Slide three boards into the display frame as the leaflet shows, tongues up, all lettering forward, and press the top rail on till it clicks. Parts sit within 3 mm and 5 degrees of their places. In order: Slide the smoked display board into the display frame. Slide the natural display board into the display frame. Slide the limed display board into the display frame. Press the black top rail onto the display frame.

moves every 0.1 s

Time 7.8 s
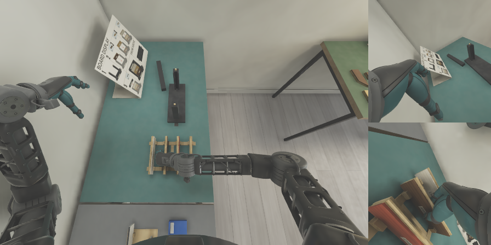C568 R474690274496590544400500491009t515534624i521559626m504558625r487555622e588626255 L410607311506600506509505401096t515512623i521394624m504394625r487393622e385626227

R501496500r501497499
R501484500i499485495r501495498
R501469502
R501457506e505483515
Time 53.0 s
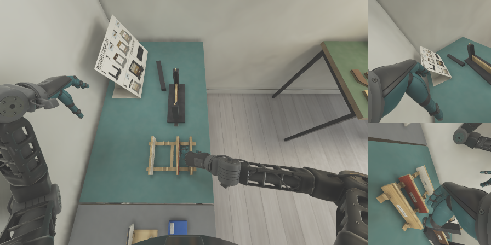C568 R509667274495583556400500490035t515522624i521572626m504571625r488572621e622610238 L410606311505600506509505401096t515512623i521394624m504394625r487393622e385625228

R500530498t500503500i500498500m500498500e495511494
R500536497t500506499i500495499e494513493
R500536498t500499500i500500499
R501532499i500501500
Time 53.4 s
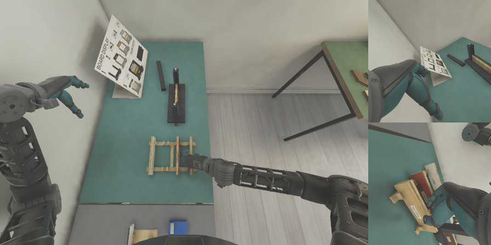C568 R509683273495583556400500490028t515526624i521568625m504570625r488570621e620615235 L410606311505600506509505401096t515512623i521394624m504394625r487393622e385625228

R500525500t500498501
R500519500
R500510500500501500500
hold
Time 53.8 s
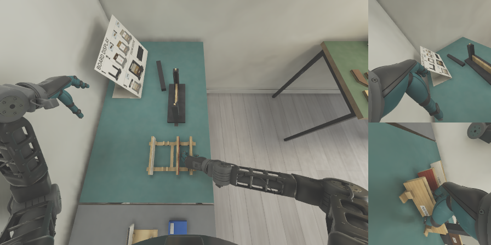C568 R509690273495583556400500491030t515524624i521569625m504570625r488570621e618619233 L410606311505600506509505401096t515512623i521394624m504394625r487393622e385625228

hold
hold
Rt500505500i500495500m500495500r500496501
hold
Rt500505500i500495500m500495500r500495500
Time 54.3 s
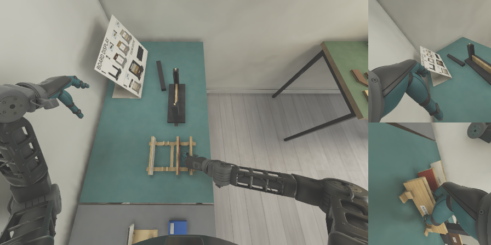C568 R509690273495583556400500491022t515529624i521565625m504565625r488566622e618619233 L410606311506600506509505401096t515512623i521394624m504394625r487393622e385625228

Rt500505500i500495500m500495500r500494500
Rt500504500i500495500m500495500r500494500
Rt500504500i500494500m500495500r500495500
Rt500505500i500501500m500495500r500494500
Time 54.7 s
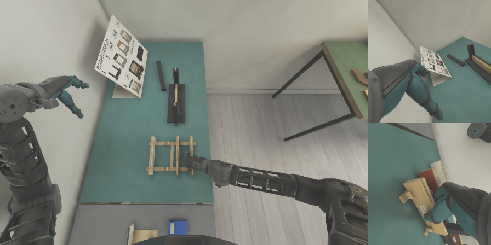C568 R509690273495583556400500491012t515533625i521560626m504559625r487559622e618619233 L410606311506600506509505401096t515512623i521394624m504394625r487393622e385625228

Rt500501500m500495500r500494500
Rt500504499i500495499m500499500r500494500
Rt501512496i500490498m500497498r500497499
Rt502520493i500487496m500496497r500497499
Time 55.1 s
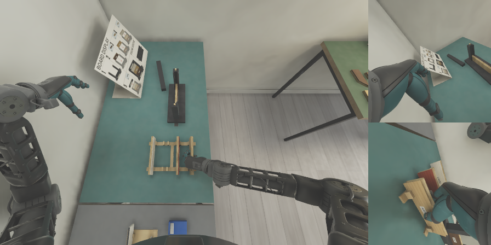C568 R509690273495583556400500491010t515534625i521559626m504558625r487555622e618619233 L410606311505600506509505401096t515512623i521394624m504394625r487393622e385625228

Rt502521492m501495497r501496498
R501493500t502521492i499487495m501494497r501497499
R500479500
R499464503
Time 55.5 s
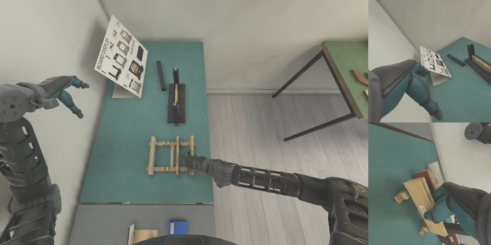C568 R509684273495583556400500491009t516535624i521559626m504557625r488555622e619617234 L410606311506600506509505401096t515512623i521394624m504394625r487393622e385625228

R498454508m500495498
R497450515
R494451523
R493453528e497480528
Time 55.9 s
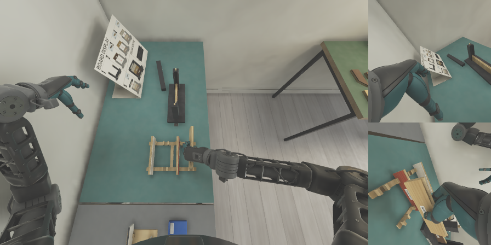C568 R507663281495583556400500491009t516535624i521559626m504557625r488555622e621610241 L410606311506600506509505401096t515512623i521394624m504394625r487393622e385625228

R492454530e495479528
R492455531e493480527
R491458533e491480527
R490465538
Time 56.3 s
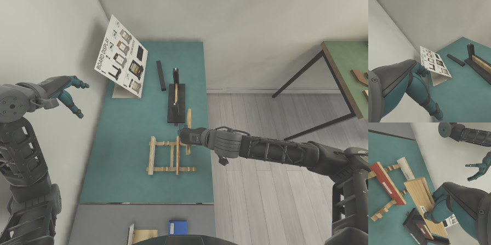C568 R503644295495583556400500491009t516535624i521559626m504557625r488555622e618600253 L410606311505600506509505401096t515512623i521394624m504394625r487393622e385625228

R489474545501499500500
R488485549501499499500
R487494551501499498500
R486499552502499498500
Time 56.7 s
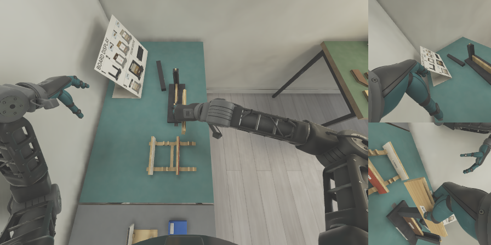C568 R498639317496582557401503489009t516535624i521559626m504557625r488555622e609595264 L410606311505600506509505401096t515512623i521394624m504394625r487393622e385625228

R487501553
R487501553502499499500t500520492r500497498
R487501553502499498500
R487502552502499498500
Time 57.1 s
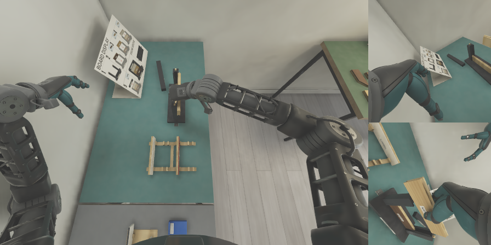C568 R492639340497581558401505488009t516535624i521559626m504557625r487555621e597593273 L410606311505600506509505401096t515512623i521394624m504394625r487393622e385625228

R487504551501499498500
R489507544
R492508533
R496508520501500500500
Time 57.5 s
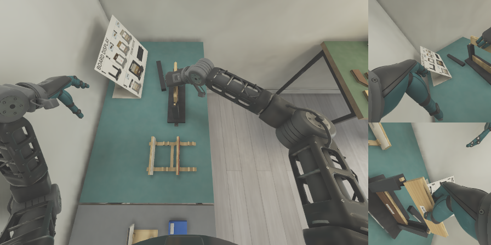C568 R487642358498581559401507487009t516535624i521559626m504557625r487555621e582593279 L410606311505600506509505401096t515512623i521394624m504394625r487393622e385625228

hold
R500501501
hold
hold
R499505500500501498500
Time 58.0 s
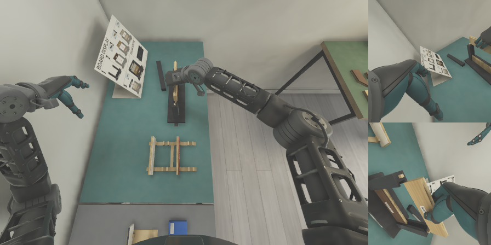C568 R487643359498581559401507487009t516535624i521559626m504557625r487555621e580593279 L410606311505600506509505401096t515512623i521394624m504394625r487393622e385625228

R498509500500501497500
R497510499500501497500
R499509498
R500506498499500500500
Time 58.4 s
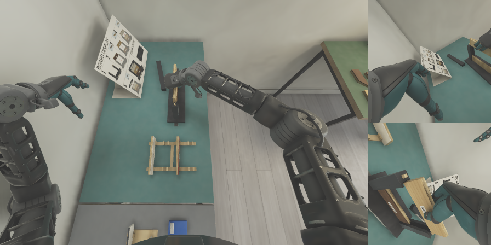C568 R487647358502581559401511489009t516535624i521559626m504557625r487555621e578594280 L410606311505600506509505401096t515512623i521394624m504394625r487393622e385625228

R500504499498500500500
R500502501498500500500
R500502501
R500502500498500500500
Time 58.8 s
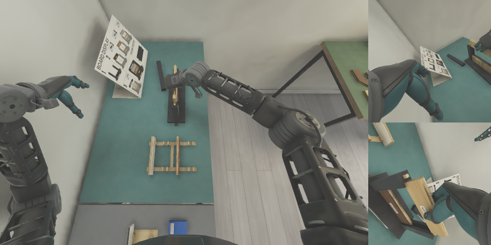C568 R487648358502582557401510488009t516535624i521559626m504557625r487555621e578595280 L410606311505600506509505401096t515512623i521394624m504394625r487393622e385625228

R500502500
R500503501498500500500t500520493i499486495r501498499
R500505501
R500503501499500500500
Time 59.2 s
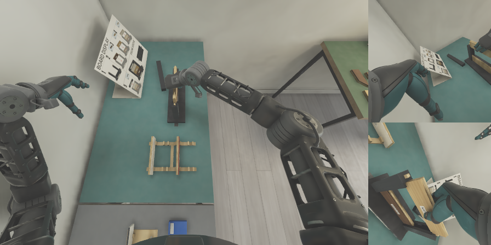C568 R487650358502584555401510488009t516534624i521559626m504557625r488555621e576595280 L410606311505600506509505401096t515512623i521394624m504394625r487393622e385625228

hold
hold
R500500500
R500501500t500525490i499483494m500494498
R500506500t503538480i498476488m500490495r500496498e500500500
